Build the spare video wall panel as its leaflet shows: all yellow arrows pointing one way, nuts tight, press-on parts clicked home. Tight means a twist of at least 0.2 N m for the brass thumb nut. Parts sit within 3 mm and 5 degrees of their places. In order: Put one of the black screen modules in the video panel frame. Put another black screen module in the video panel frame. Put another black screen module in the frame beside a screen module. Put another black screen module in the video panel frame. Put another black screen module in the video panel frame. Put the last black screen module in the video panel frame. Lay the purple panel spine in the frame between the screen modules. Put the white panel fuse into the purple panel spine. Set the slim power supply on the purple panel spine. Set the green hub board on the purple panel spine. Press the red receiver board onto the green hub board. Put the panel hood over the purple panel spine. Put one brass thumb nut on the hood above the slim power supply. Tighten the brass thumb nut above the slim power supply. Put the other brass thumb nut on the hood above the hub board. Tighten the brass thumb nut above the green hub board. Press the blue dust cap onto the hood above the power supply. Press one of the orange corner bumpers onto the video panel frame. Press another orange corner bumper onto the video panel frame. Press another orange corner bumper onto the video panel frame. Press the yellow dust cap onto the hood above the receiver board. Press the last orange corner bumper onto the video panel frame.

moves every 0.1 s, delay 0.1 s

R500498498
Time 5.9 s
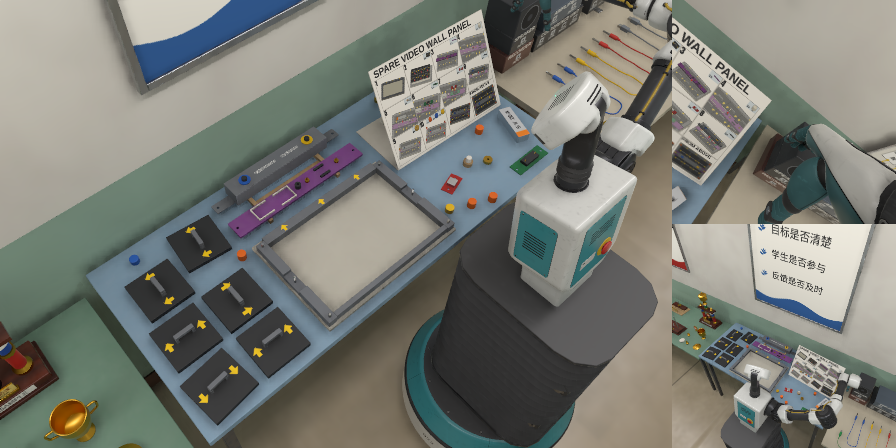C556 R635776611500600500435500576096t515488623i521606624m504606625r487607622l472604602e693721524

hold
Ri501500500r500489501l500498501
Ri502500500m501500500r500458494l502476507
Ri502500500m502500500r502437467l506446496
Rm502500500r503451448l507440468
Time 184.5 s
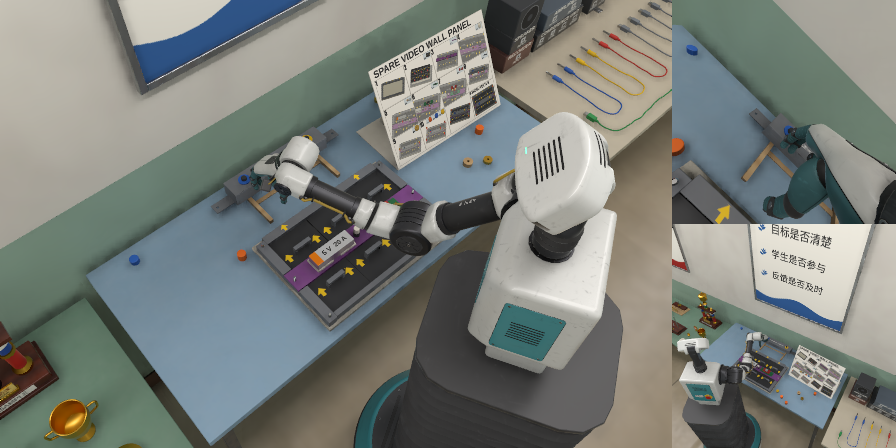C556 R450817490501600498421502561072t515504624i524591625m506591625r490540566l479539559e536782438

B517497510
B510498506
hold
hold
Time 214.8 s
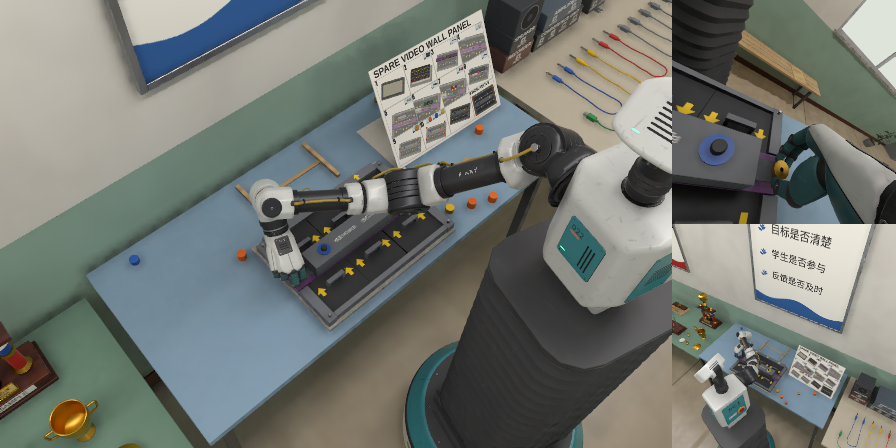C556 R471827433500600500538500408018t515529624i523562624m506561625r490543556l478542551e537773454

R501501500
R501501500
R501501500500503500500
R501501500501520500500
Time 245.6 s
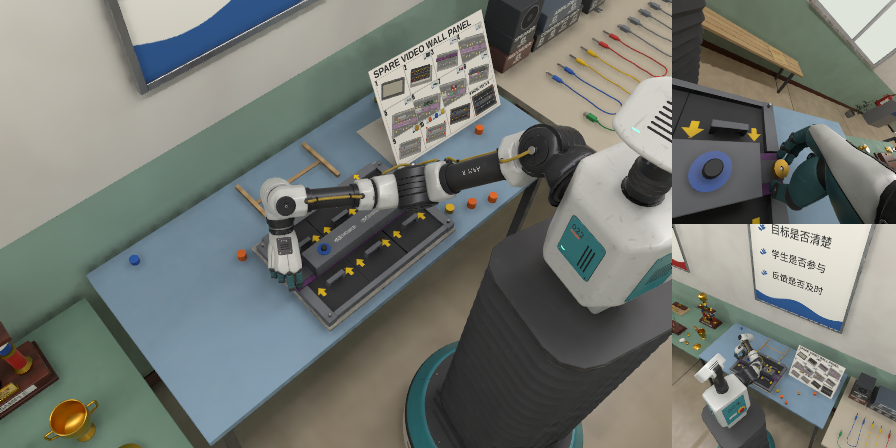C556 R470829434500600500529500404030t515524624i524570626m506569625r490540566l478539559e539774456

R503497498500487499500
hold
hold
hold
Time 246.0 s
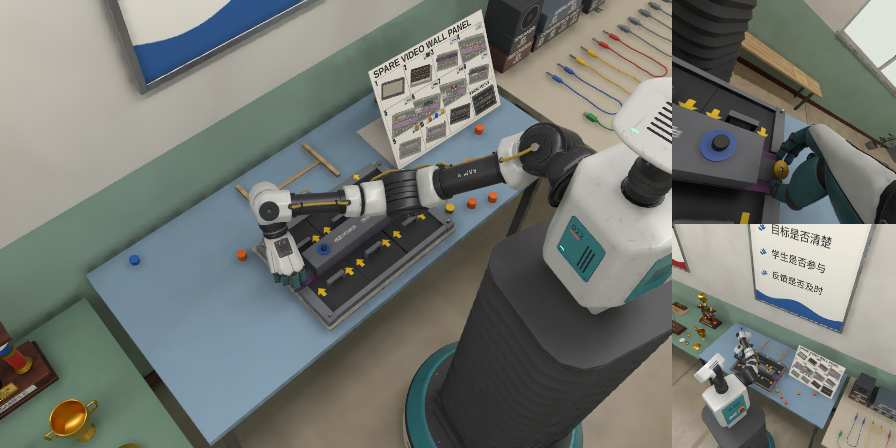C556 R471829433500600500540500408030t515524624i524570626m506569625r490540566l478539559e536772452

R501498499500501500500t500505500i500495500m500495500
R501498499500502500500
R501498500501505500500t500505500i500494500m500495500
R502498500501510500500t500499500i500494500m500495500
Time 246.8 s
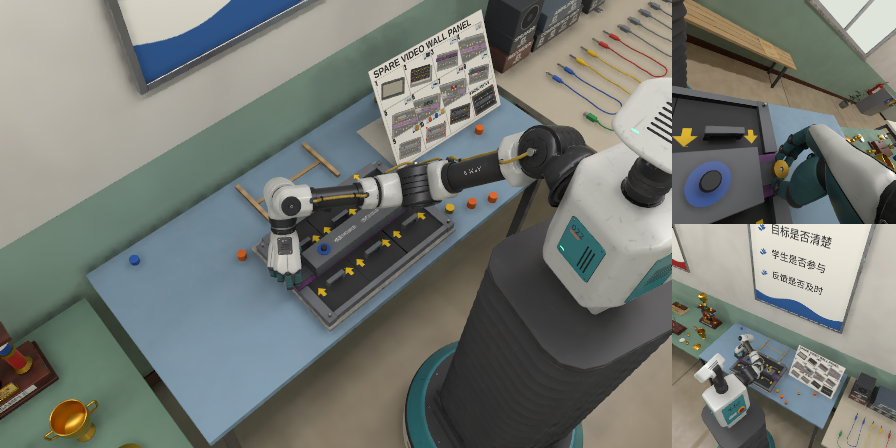C556 R471829434501600501488501401019t514530624i524563625m506564625r490540563l479539558e549780466

R502498499500548501500i498487496m499486494r500500497
R501498498500548501500l501500498
R501498498500548501500r500500497l500500498
R501498499500549501500t504525491l500500498
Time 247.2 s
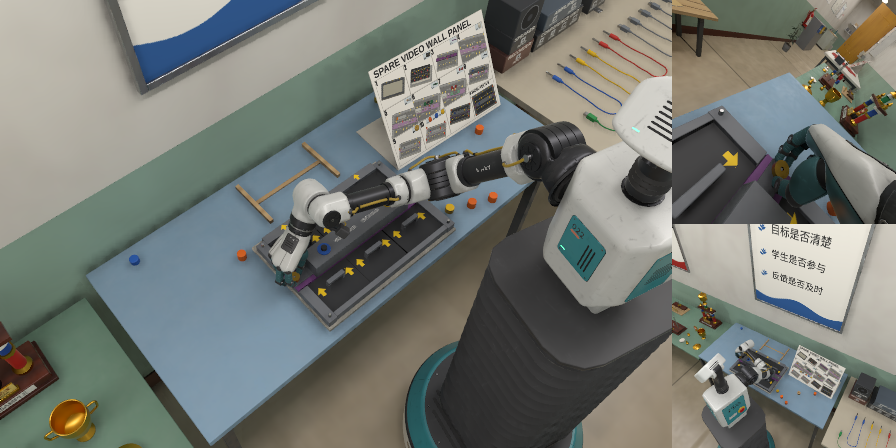C556 R471829434501600500427501431018t514530624i524562625m506563625r490540560l479539555e563786473

R501498499500550501500r500501497l500501498
R501498499500552500500
R500498499501555500500r500501498l500501498
R500498499502558500500
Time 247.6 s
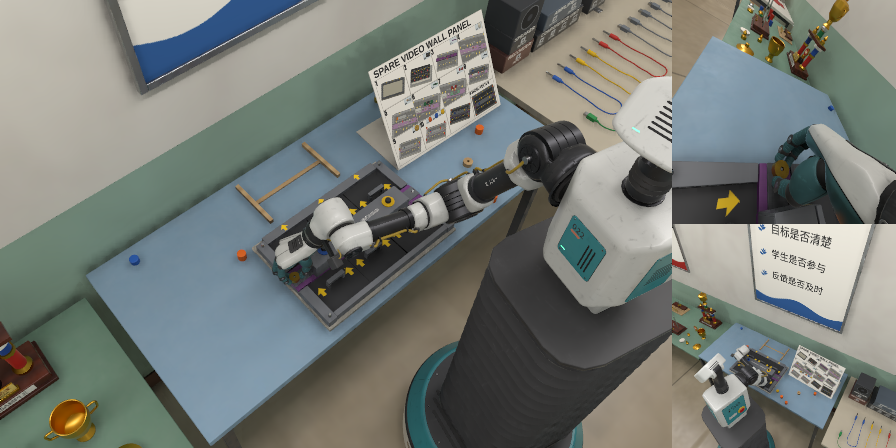C556 R471829434501600499400501499018t515530624i524562625m506563625r490541558l478541553e570795458

R501498499502559500500
R500498499501560500500r500501499l500501499
R500498499501561500500
R501498499502560500500
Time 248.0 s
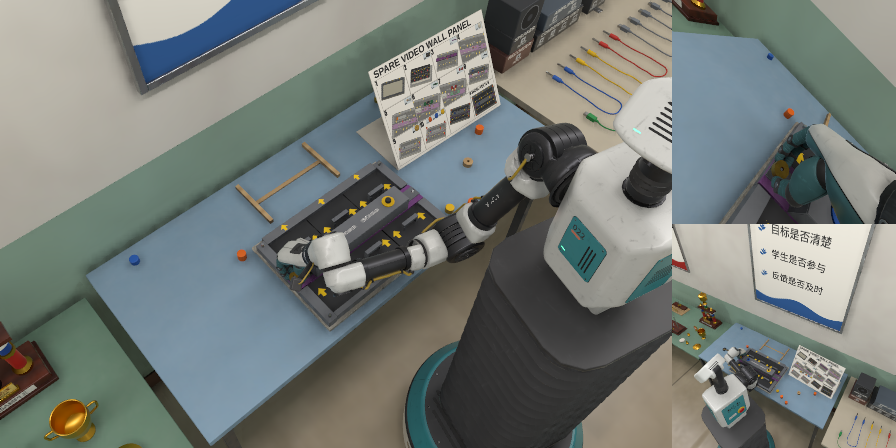C556 R471829433500600498434502575018t515530624i524562625m506563625r490542556l478542551e564796435

R501498499502559500500
R501498500501553499500
R501497500501532499500
hold
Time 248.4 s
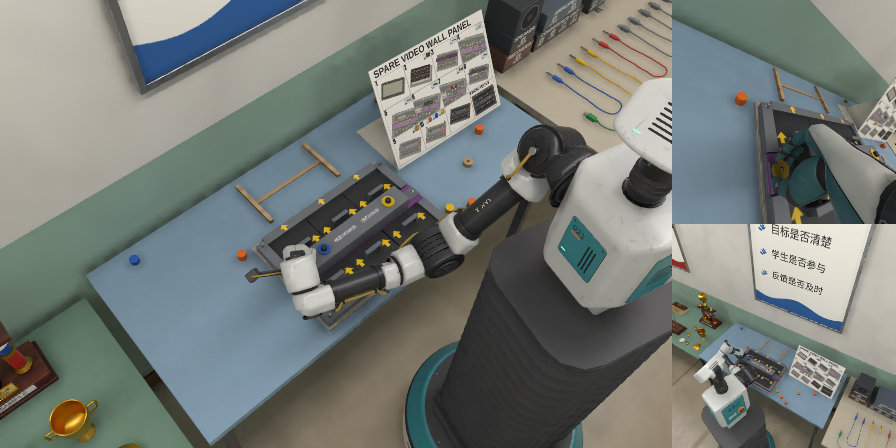C556 R471829433500600499497501600017t514530624i524562625m506563625r490542556l478542551e551787424

hold
R501497500500495500500t504520493i498491497m500490496r500501499
R501498500500487500500t502509498i499496499m500495498r500501500
R501498500500470500500t500499500i500501500m500501500r500499500
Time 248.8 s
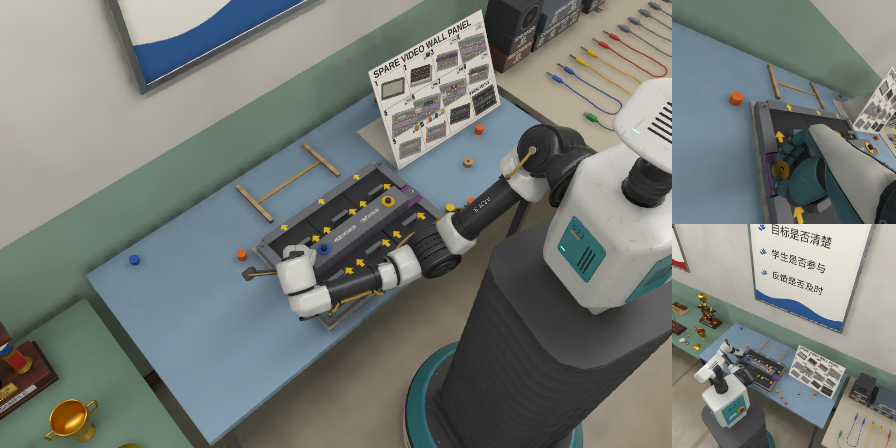C556 R471829433501600500490500599018t515529624i524562625m506563625r490543556l478542551e552788425

R501498500500455500500t499498500i500502500m500503500r500499500
R501498500500448501500t499496500i500504500m500505500
R502499500500446501500t499496500i500506500m500505500r500500503l500499501
R502498499500447500500t500497500r500499504l501498505
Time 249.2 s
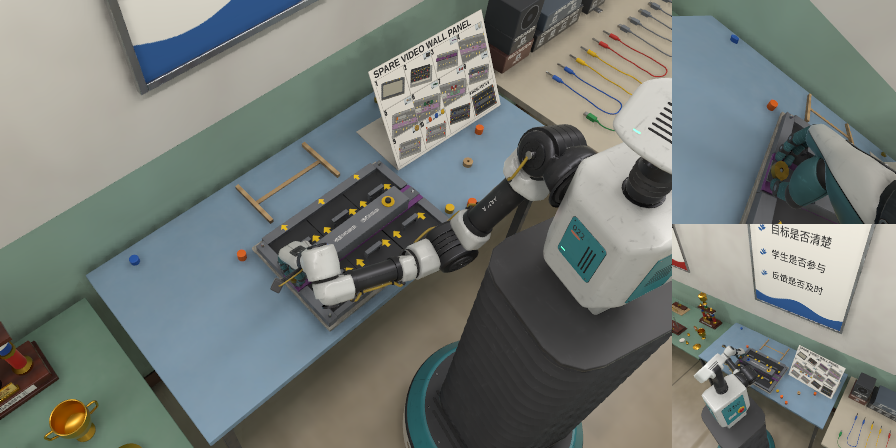C556 R471829434501600500428500569027t515525624i524567625m506568625r490542557l478541551e566796436

R501498499500447500500t500499500i500502500r500499507l500499504
R501499499499446500500l500499502
R501499499499446500500r500500504l501498503
R501498499499446500500
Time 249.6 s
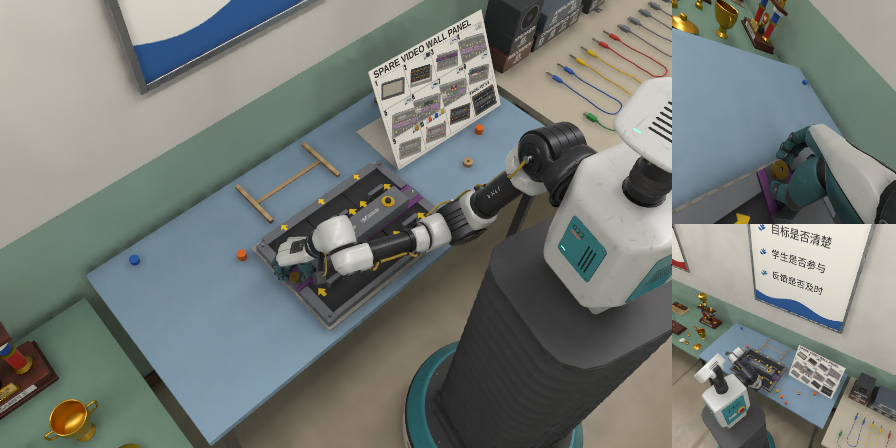C556 R471829434501600501400501498030t515524624i524569625m506569625r490540564l478539556e570796457

R501498499499448500500r500500502
R501499499498451500500l500500501
R500499499498452499500
R500498499499453499500l500501501
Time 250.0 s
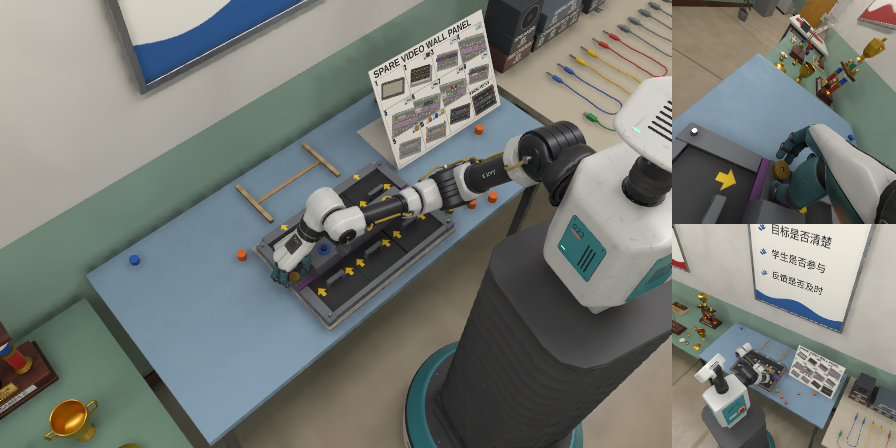C556 R471829433500600501426501433030t515524624i524569625m506569625r490540566l479538558e564787472

R501498500499453499500
R501498500499453499500l500501501
R500497500499451499500
R500497498499456499500
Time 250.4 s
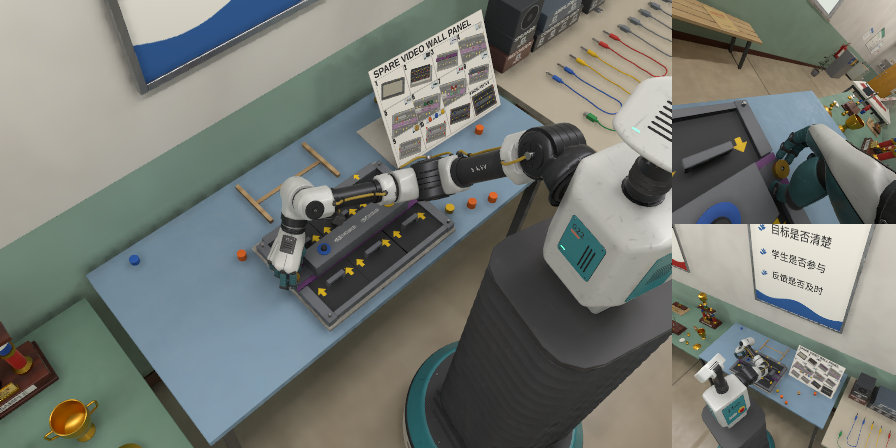C556 R471829434500600501486501401030t515524624i524569625m506569625r490541566l479539559e550780467

R501497498499473499500
hold
R503498500
hold
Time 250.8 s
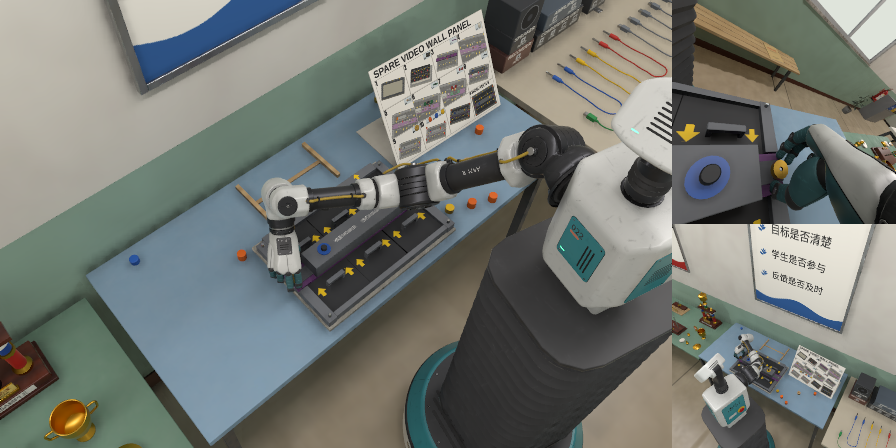C556 R471829433500600500510500401030t515524624i524569625m506569625r490541566l479539559e544777461

Rt500503500i500498500m500498500
Rt500506500i500495500m500495500
R501498499500501500500
R502498499500503500500t500505500i500495500m500495500
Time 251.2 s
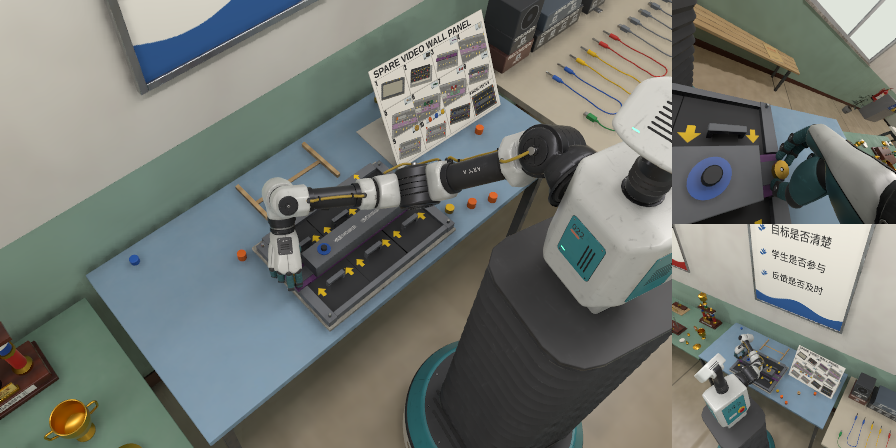C556 R471829433501600500510500400022t515528625i524565625m506565625r490541566l479539559e544777461

R502498499500506500500t501500500i500495500m500495500
R501498500500520500500t501508498i499497499m500497499
R501499500500537500500t502519494i498494497m500493496r500500497l500500498
R502498500500546501500t503528490i498490496m500490495l501500497
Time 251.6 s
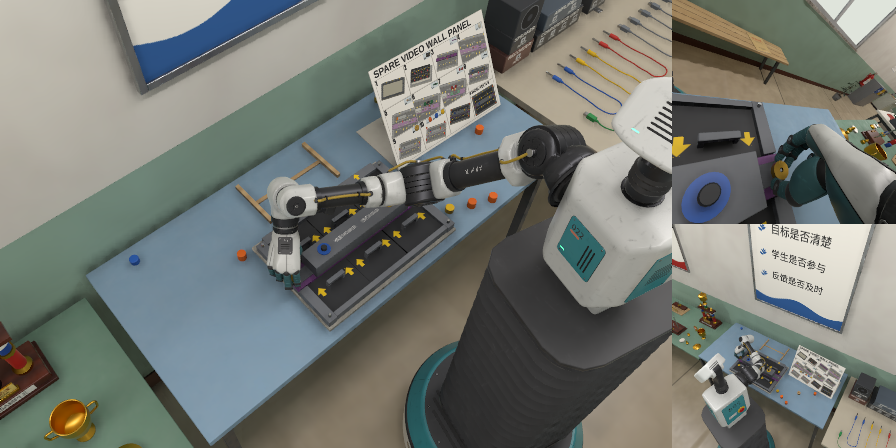C556 R471829433501600501481501402019t515529624i524563625m506564625r490541565l479539559e551780468

R502498499500548501500i498488496m500489495r500500497
R501498499500548501500i498487496m500488495r500500497l501501498
R501498498500547501500t505525491m499487495l500500498
R501498498500548500500r500500497l500500498
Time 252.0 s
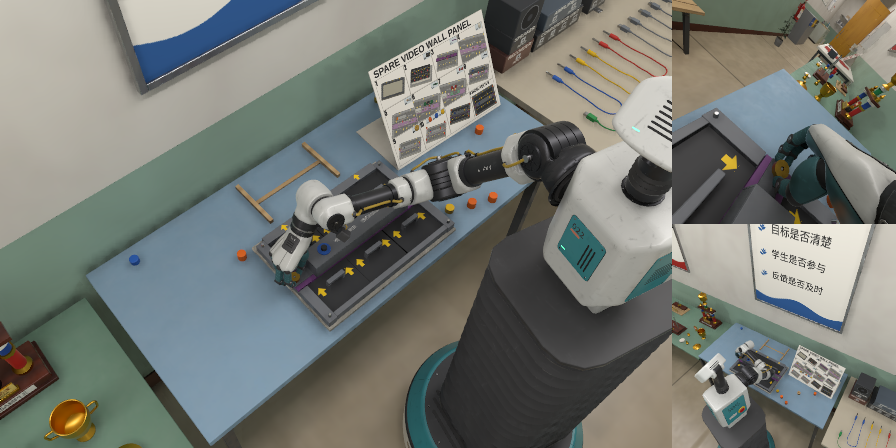C556 R471829434501600500423500436017t513531624i525563625m506564625r491541561l479540555e565787472

R501498499500549500500
R500498499501550500500r499500497l500501498
R500498499501552500500
R500498499502555500500
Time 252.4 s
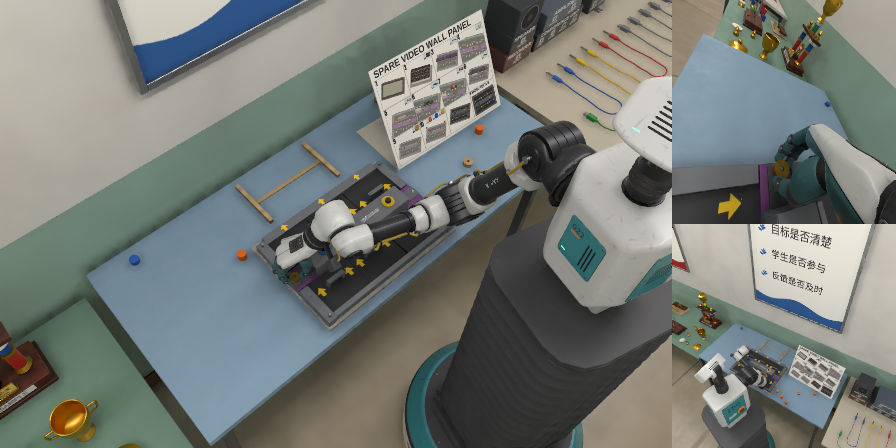C556 R471829433501600499400501504017t514531624i525563625m505563625r490540558l479540553e571796456

R500498499502555500500t504524491m500489495r500501498l500501498
R500498499502555500500
R500498500501554499500
R500498500501554499500t504523491i497488496m501490496r500502499
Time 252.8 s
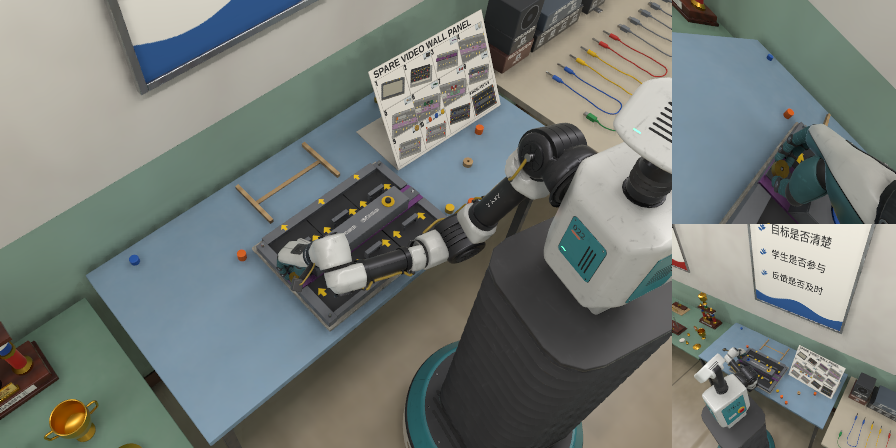C556 R471829433500600499432501574017t514531624i525563625m505562625r490541556l478541551e565796435

R500498500501555499500
R501498499501554499500
R501497499502537499500t505525491
R501497499501516499500
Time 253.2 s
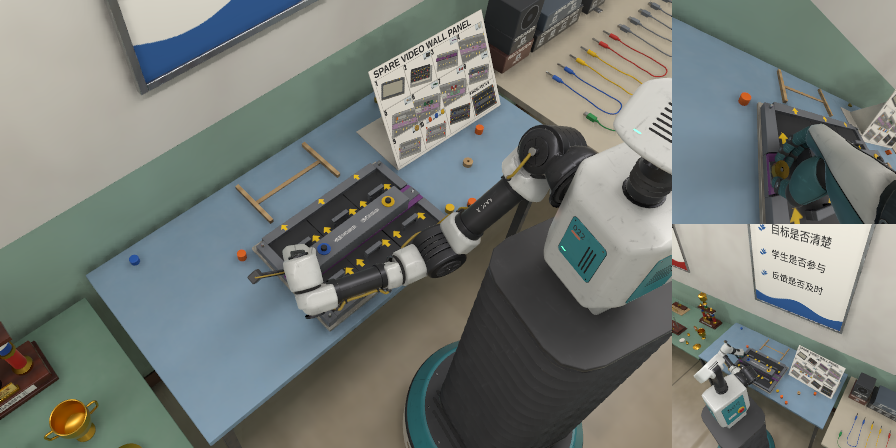C556 R471829433500600500495500600017t514530624i524562625m506563625r490543556l478541551e551787424

hold
hold
R501498500500495499500t503516495i499493498m500493497
R501498500500487499500t500503500i500499500m500499500
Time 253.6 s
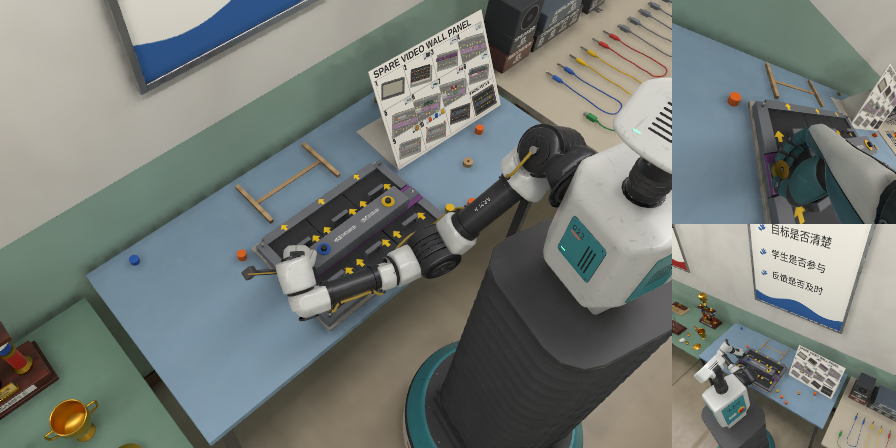C556 R471829433500600500496500600017t514530624i524562625m506563625r490543556l478541551e551787424

R501498500500471500500t499498500i500502500m500502500
R501498500500456500500t499497500i500504500m500504500
R502498499500448500500t500495500i500506500m500505500r500499501l500499501
R502499499500446500500t501496500m500504500r500499502l501498503
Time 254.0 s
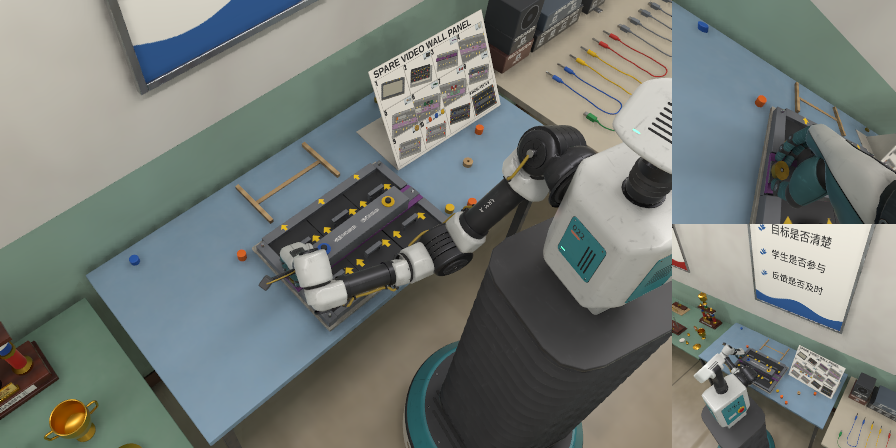C556 R471829433501600500443501582026t514526624i524567625m506567625r490543556l478541551e562795432

R502499500500448501500t501498500i499502500r500498506l501498505
R501498500500451501500r500499504
R501498499499468500500
R501498498499487500500r500500502l500500502
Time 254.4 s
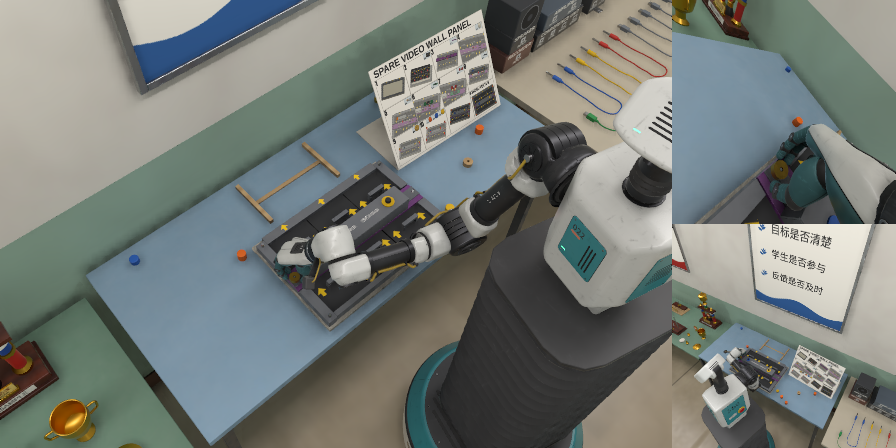C556 R471829434500600500405500531030t515524624i524569625m506569625r490541561l479539556e570797447

R501499498
Rr500500502l500500502
Rr500500502
Rr500500502l500500502
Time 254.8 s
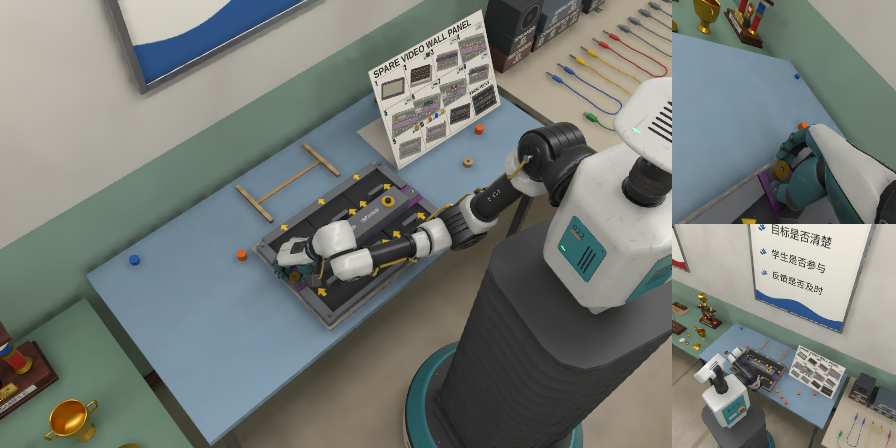C556 R471829433500600500404500529030t515524624i524569625m506569625r490541564l478539558e570797448

Rr500500502
R500499500
Rr500499501
hold
Rr500500501
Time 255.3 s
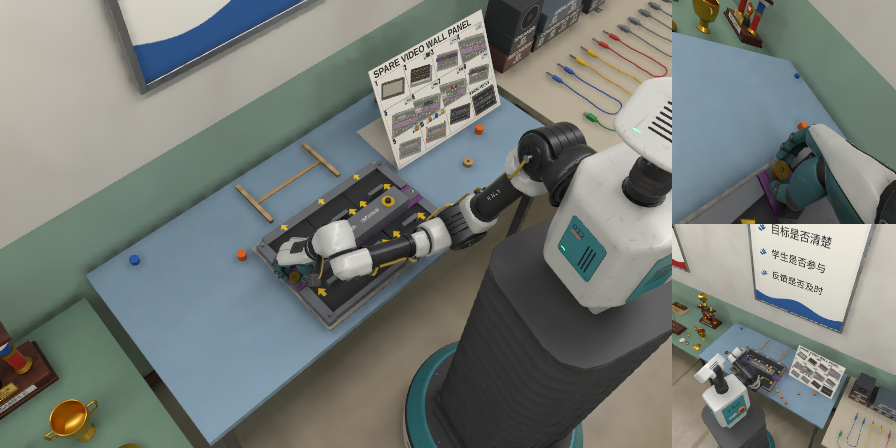C556 R471829433500600500404500530030t515524624i524569625m506569625r490540566l478539560e570797448

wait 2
Rt500506500i500495500m500495500
hold
Rt500505500i500495500m500495500
R501499499500501500500t501500500i500495500m500495500
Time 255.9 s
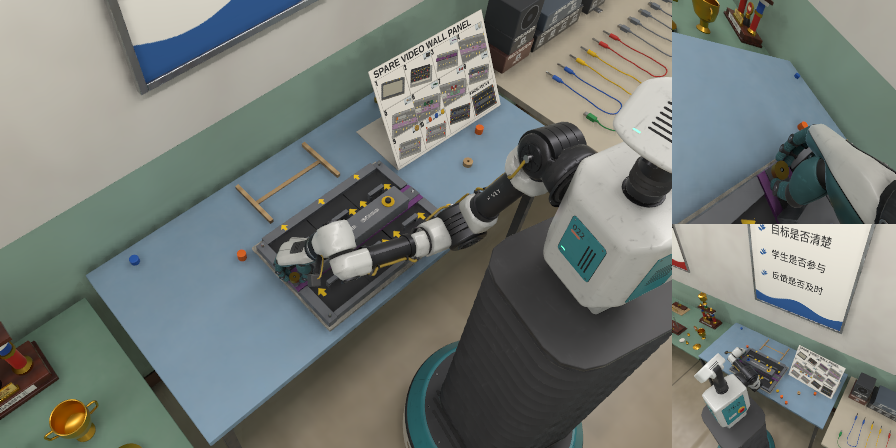C556 R471829433500600500404500530022t515527625i524564625m506564625r490540566l478539560e570797448

Ri500495500m500495500
R501499500500501500500t501508498i500498499m500498499r500500499
R502499500500504500500t502520494i499494497m500494496r500500497l501500498
R502499499501510500500t503530489i498489495m499489494
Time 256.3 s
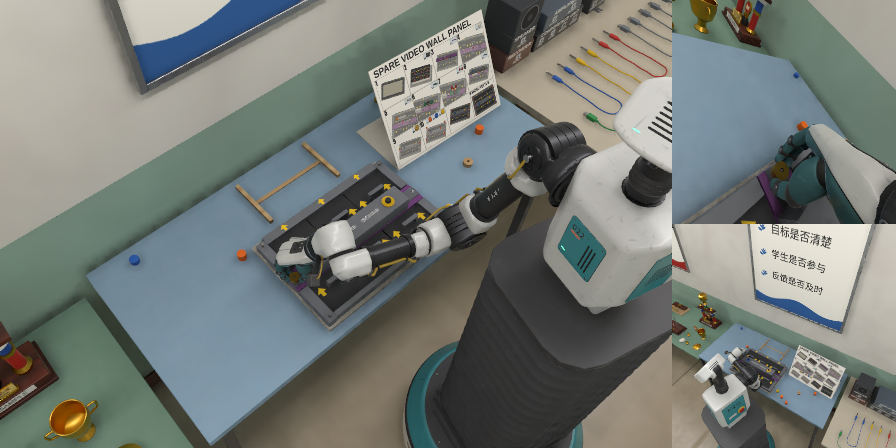C556 R471830433500600499405501532019t515529624i524562625m506563625r490540565l478539559e570797447

R501498499501526500500t502530489i498487496m499487494r500500497l501501497
R500498500500543500500t502528489i498487495m499486494r500500497
R500498500500552500500r500500497l501500498
R501498500501554500500t503528489r500500497l500500498
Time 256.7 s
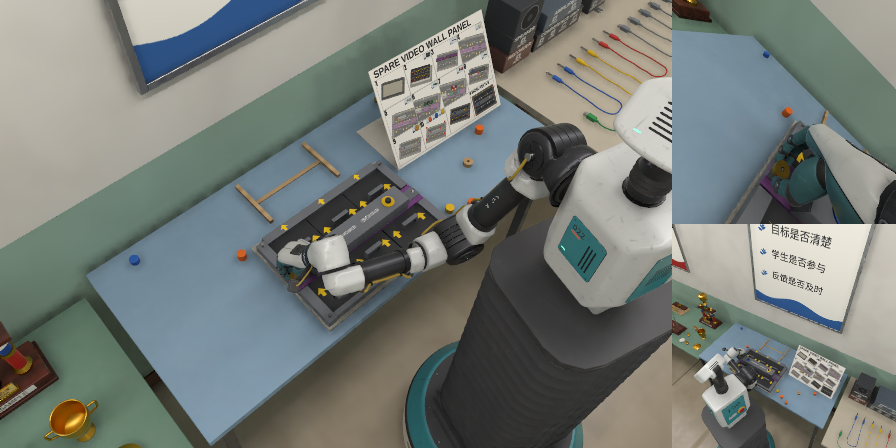C556 R471830433500600499436501577017t514530624i524561625m506563625r490540561l479540556e564795434

R501498500501554500500i497488496r500500497l500500498
R501498500501550500500
R502497500501533500500t505528489r500501497l500501498
hold
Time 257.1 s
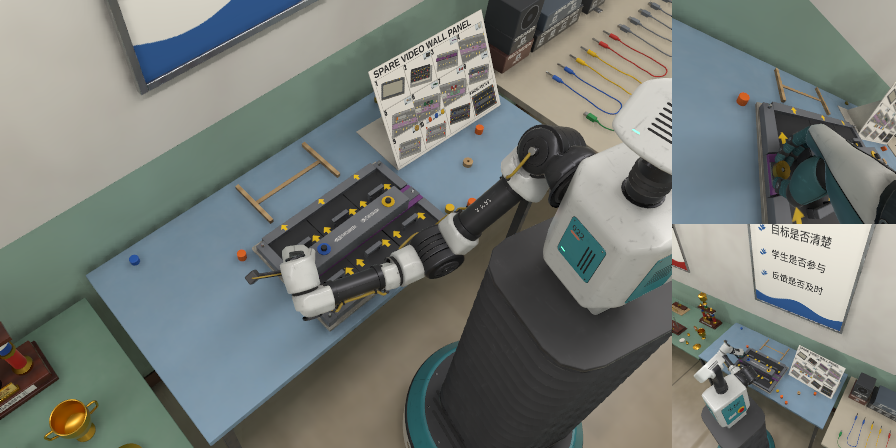C556 R470830433500600500497500600017t512530624i524561625m506564625r491541558l479540553e551786424

hold
Rt507528489m499485493r499501499l500501498
hold
R502498500500497500500t503515496i499494498m500492497l500500499
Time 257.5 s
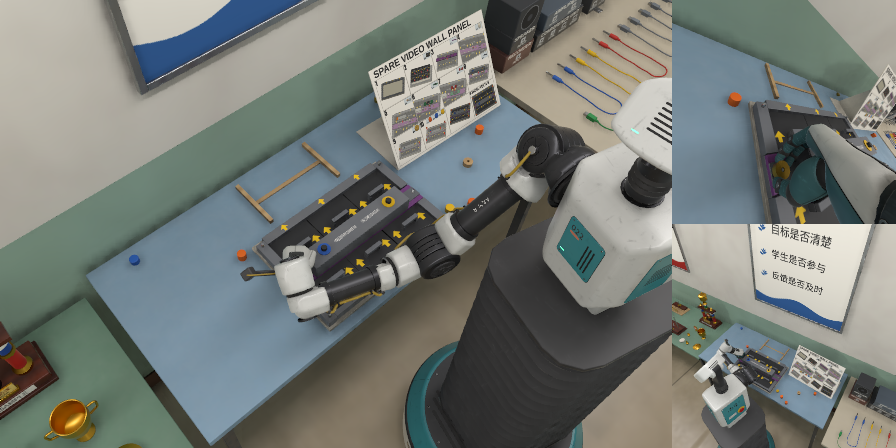C556 R471830433500600501498499600017t513530624i524561625m505564625r490542556l478541551e550786424

R502498500499492500500t499500500i500499500m501500500r501499501l500499501
R502498500499479500500t499498500i500502500m501502500
R502498500499462500500t499496500i500504500m500504500
R502499500500450500500t500495500i500506500m500506500r500500502l501500502
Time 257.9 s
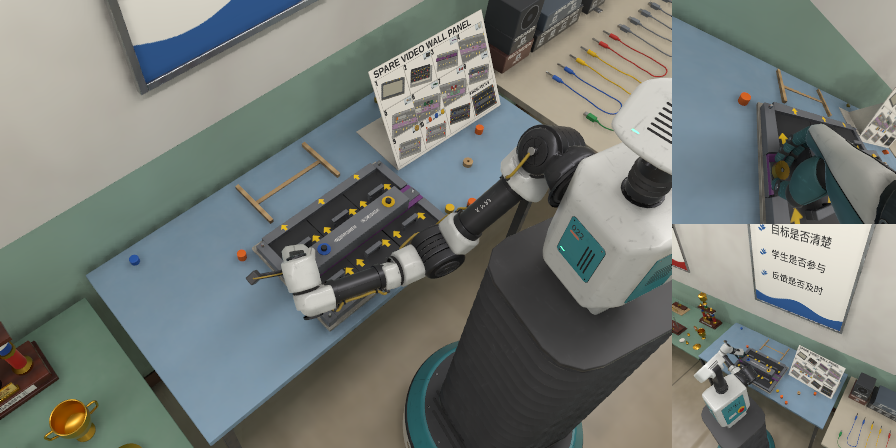C556 R471829433501600500470501595023t513527624i524564625m506566625r491541557l478540552e556791427

R501498500500446501500t501496500i500505500m500504500r499499504l501499504
R500498499500446501500t502498500m500501500l500499503
R500498499500445501500t502500500r500498503l500498503
R501497499499457501500r500500502l501499503
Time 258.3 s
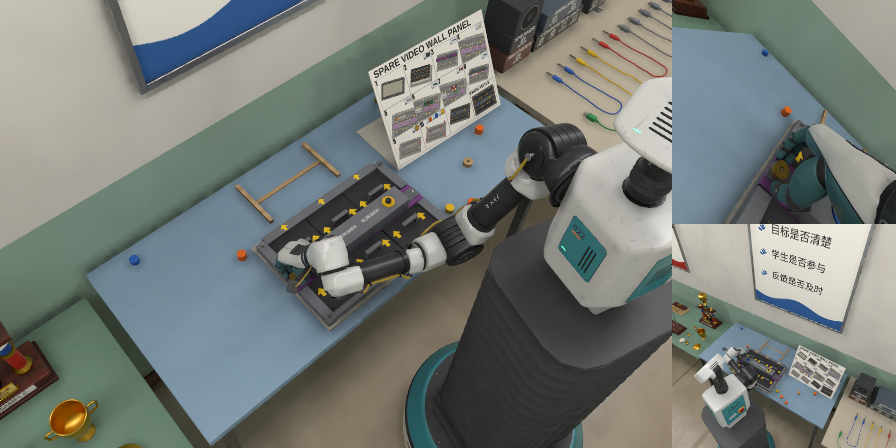C556 R471830434501600501412501547031t514524624i524569625m506569625r490539562l478539556e568797442

R501496499499478501500r500500502
R501497498r500500502
Rr500500502l500500501
Rl500500501
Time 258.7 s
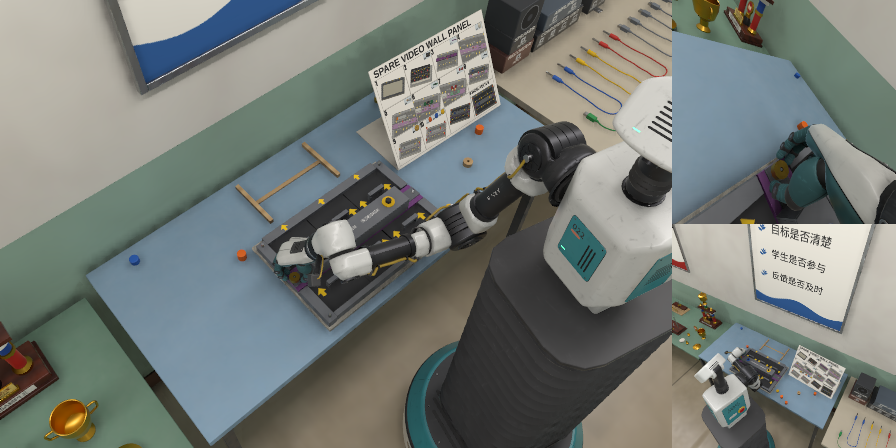C556 R471829433501600500404501529030t515524624i524569625m506569625r490539564l479538558e570797448

Rr500501501
Rr500501501l500501501
Rt500505500i500496500m500495500
hold
Rt500505500i500496500m500495500
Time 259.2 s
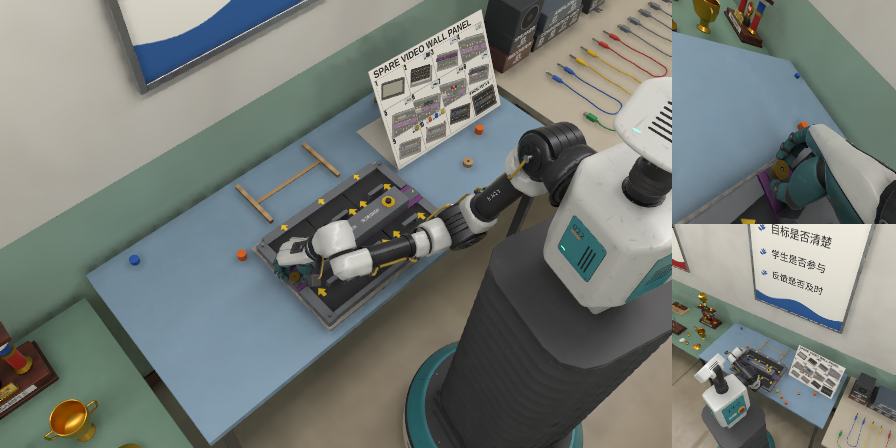C556 R471829433500600500404501529024t515527624i524566625m506565625r490540566l479539560e570797448

Rt500505500i500496500m500495500
R501498499500501500500t500499500i500496500m500495500
Rt500502500i499500500m500499500
R501499499500502500500t501513496i499495498m500495497r500500499l500500499
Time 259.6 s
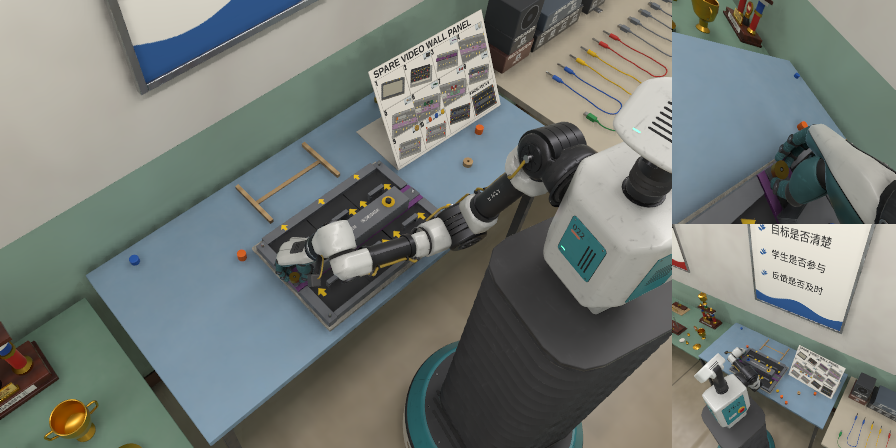C556 R471829433500600500405501530021t515527625i524564626m506563626r490540566l479539560e570797448

R501499499500505501500t503525492i498490497m500490495r500500497l500500497
R501498500500518501500t504530488i498487495m500486493
R500498500500536500500r500500497l501500497
R500498499501549499500i498486496m499485494r500500497
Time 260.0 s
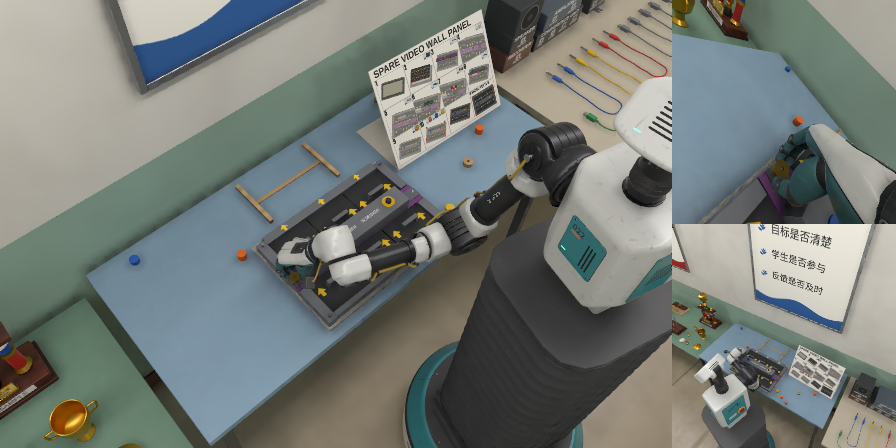C556 R471830433500600499416500554017t512530624i524563625m507563625r490540563l479539557e568797441

R500498499501554500500t507529489i498487496l501501498
R500498500501555500500t509529489i498488496m498485493r500500497l500500498
R501498501500554500500t513529489m498483492l500500498
R503498500500543500500t518529489i498491497r500501497l500500498
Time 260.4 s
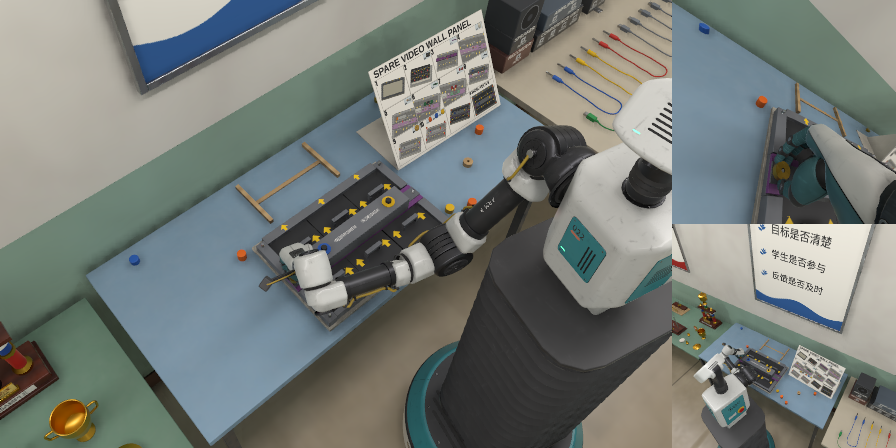C556 R470830433500600500479500598015t505531623i524560624m506563625r491540559l479540554e555790426

R503497500500522500500
R503497500500507500500
Rt515529488i497490496r499501499l500501499
hold
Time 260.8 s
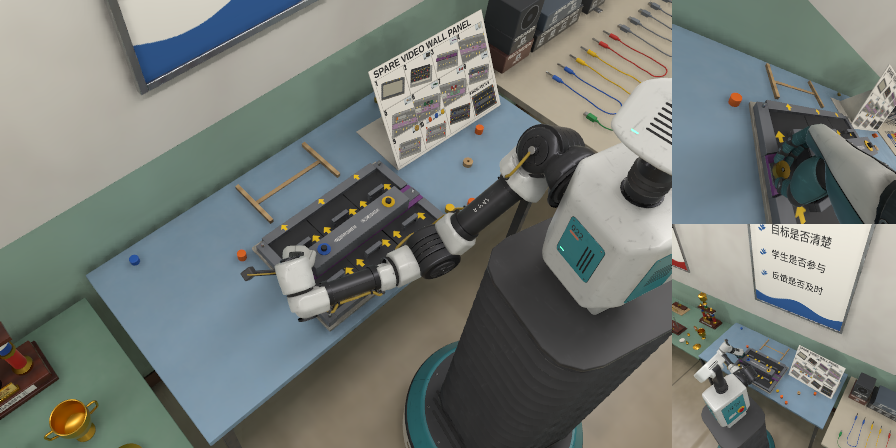C556 R471829433500600500498500600016t510531624i525560625m506564625r490541557l479540552e551786424

R502498501500499500500t512522492i497492497m499487494
R502498501500495500500t504508498i499497499m500495498r501500500l500499500
R502498501500487500500t499499500i500501500m500501500l500499501
R502498500500471500500t499497500i500503500m500503500
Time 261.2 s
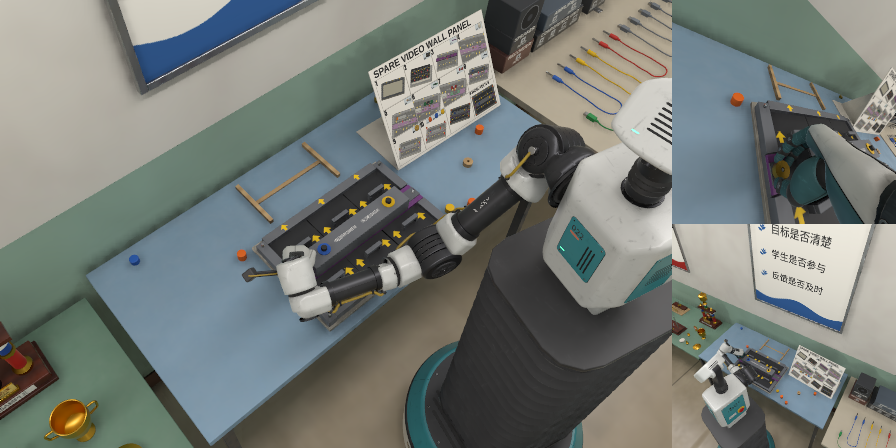C556 R471829433500600500490500599018t510530624i525561625m506565626r491542557l478540552e552788425

R502498500500456500500t499496500i500505500m500505500
R501498501500448500500t502494500i500507500m500506500r499499502l501499503
R501498500500446500500t504495500i499506501m500503500r499499506l501499504
R501498499499446501500t504498500i499503500l500500503
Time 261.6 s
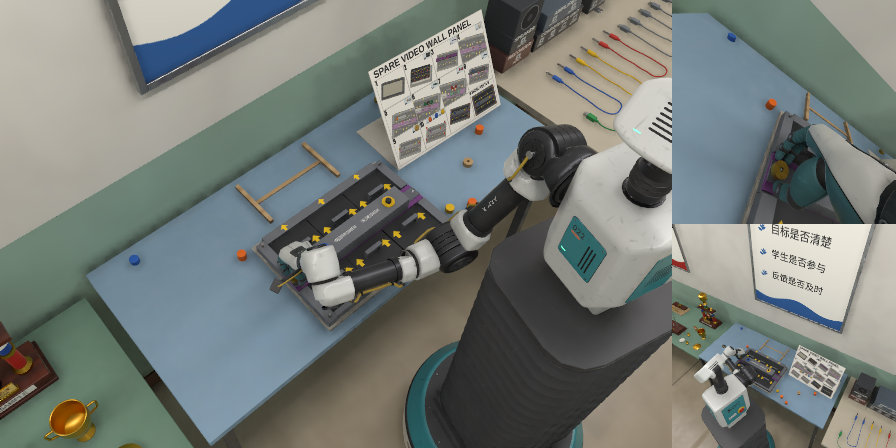C556 R471829434501600500430501571031t512524624i525569625m506570626r490541560l479539555e565796436

R501498498499449501500l500500502
R501497499500467501500t501501500i499500500m500499500r500500502l500500502
R501497498500486501500t501501500r500500502
R500497498r500500502l500500502
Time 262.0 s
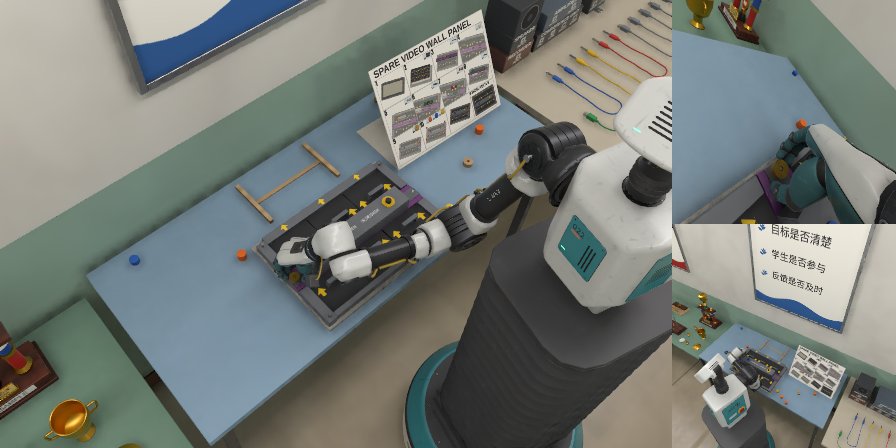C556 R471829434501600500405501530031t514524624i524570625m506570626r490540564l478539558e570797447

Rr500500502
hold
hold
Rt500504500i500495500m500494500
hold
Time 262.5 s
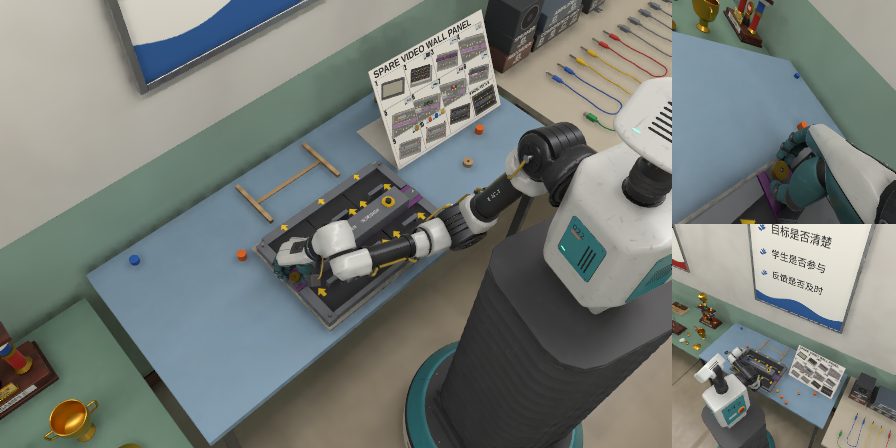C556 R471829434500600500404500530028t515525624i524568625m506568626r490540566l478539559e570797448

Rt500504500i500495500m500494499
Rt500499500i500495500m500494499
R501498499500501500500i500495500m500499500
Rt500501500i500499500
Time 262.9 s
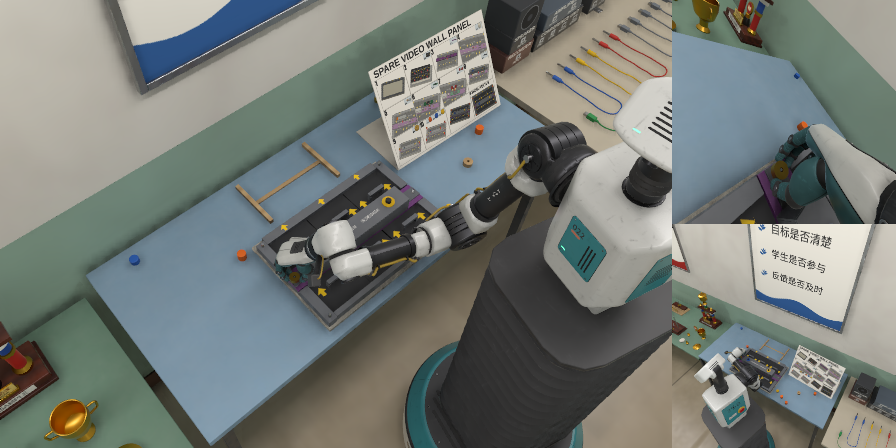C556 R471829434500600500405500530022t515526624i524563626m506563626r490540566l478539559e570797448

R502499499500504500500t501513497i499495498m500495497r500500499l501500499
R502499499500510501500t502523493i498490496m500489495r500500497l501500497
R501499499500526500500t502520494
R501498499500543500500i498490497m499489496r500500497l501501497
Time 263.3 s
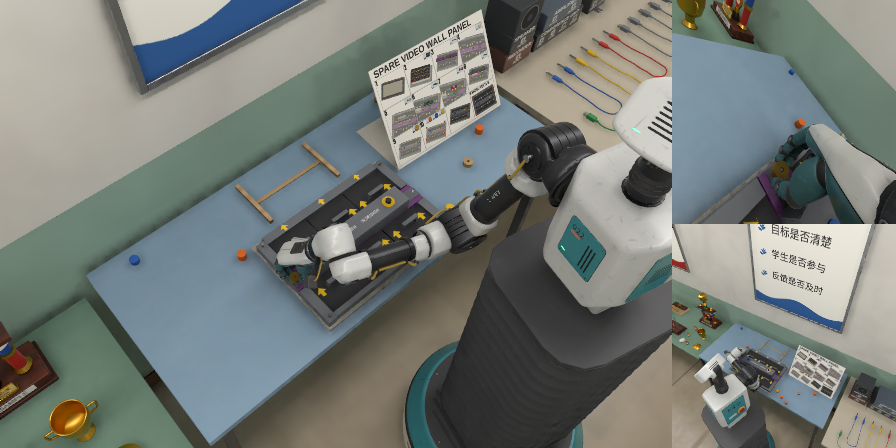C556 R471829433500600500412500547018t513529624i524562625m507563625r490540563l479539557e569797443

R501498499500553500500t504520494i498490497m499488495r500500497
R501498500501555500500t508523492i498489496m499486494l500501498
R502498501501555499500t512525492i497488496m499484493r500500497l500500498
R502497500500551500500t514526491i497487495l500500498
